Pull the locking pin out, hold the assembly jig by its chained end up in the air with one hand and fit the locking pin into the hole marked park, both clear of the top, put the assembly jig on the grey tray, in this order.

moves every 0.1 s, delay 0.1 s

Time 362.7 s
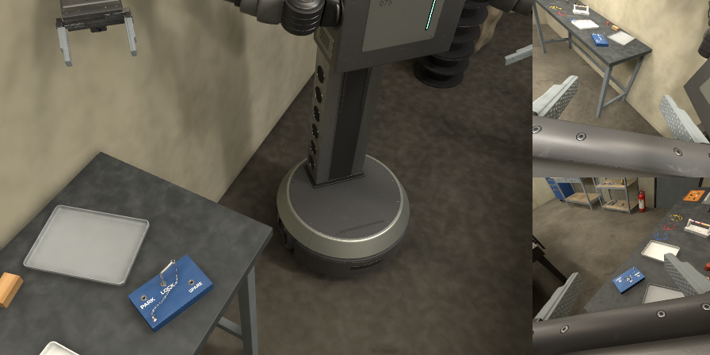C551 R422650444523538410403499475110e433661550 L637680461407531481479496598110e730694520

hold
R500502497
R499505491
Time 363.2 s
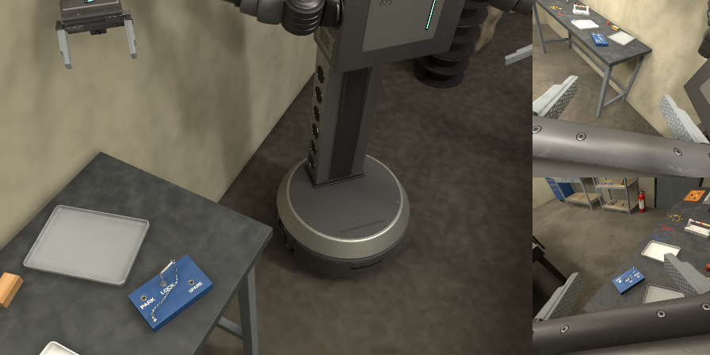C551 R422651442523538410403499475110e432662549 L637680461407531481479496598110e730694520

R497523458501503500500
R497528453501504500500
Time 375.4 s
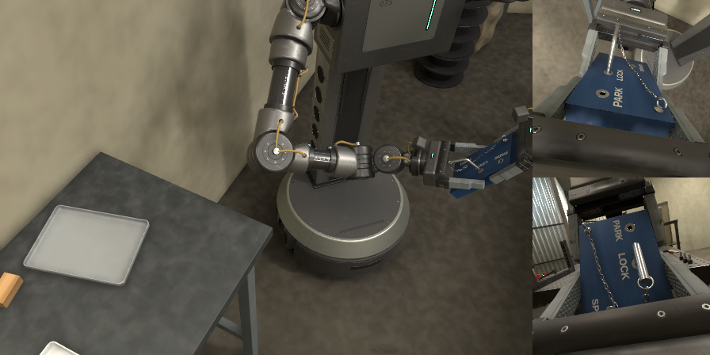C551 R626722434590474465464500407100e502728452 L628717433457588517536499593100e679645484

L500499501500500499490
R500497501499500498500 L500499501500500499490
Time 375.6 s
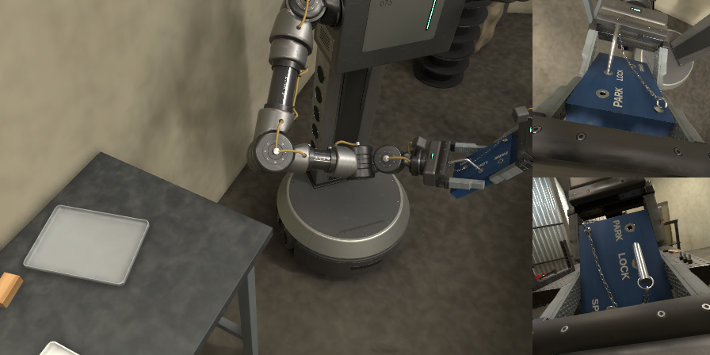C551 R626722434590474465464501407100e502728452 L628717433456588517536499593100e679645484

hold
hold
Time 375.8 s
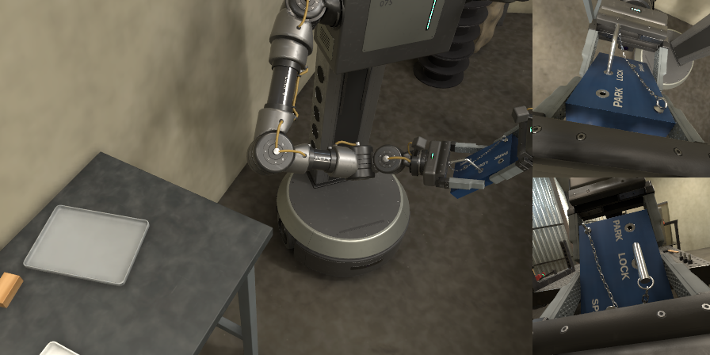C551 R626722434590474465464501407100e502728452 L628717433457589517536499593100e679645484

hold
hold
hold
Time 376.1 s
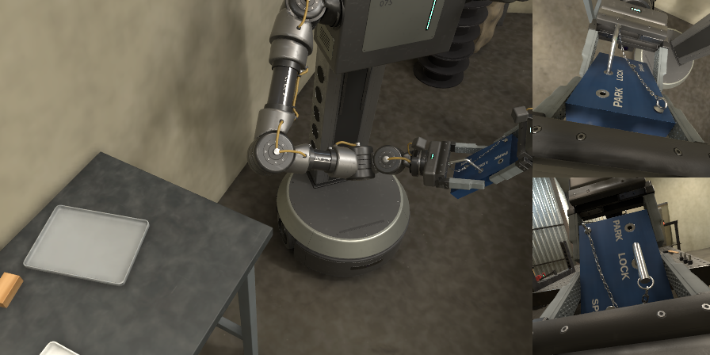C551 R626722434590474465464501407100e502729453 L628717433457589517536499593100e679645484

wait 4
R499498501500500500510
hold
L501500501
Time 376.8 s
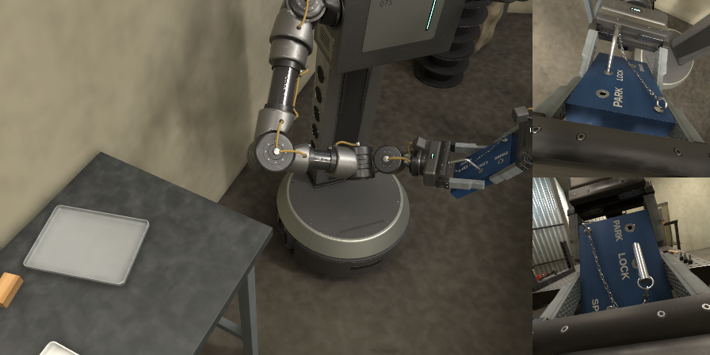C551 R626722434590474465464501407100e502728453 L628717433457588518536499593100e679645484

hold
R498501502500500501500 L500495501
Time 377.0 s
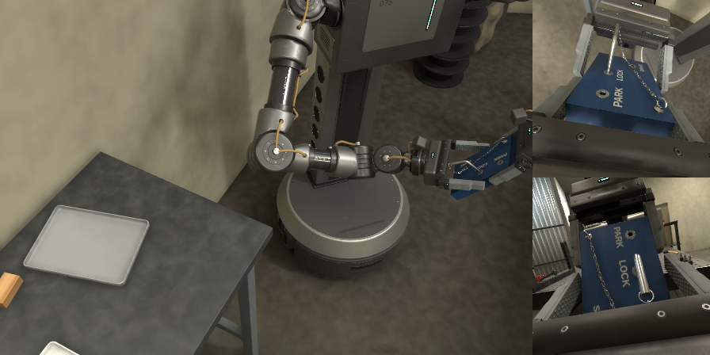C551 R626721434590473465464501407110e502728452 L629718433458589517536499593100e679645484

R494498504501500503500
R487494505502500507500
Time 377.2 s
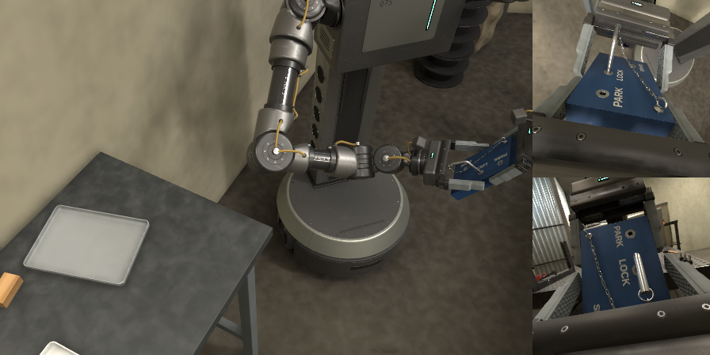C551 R625721434590474465464501407110e502728452 L629718433458589517536499593100e679645484

R480489507504500512500
R478486503505499515500
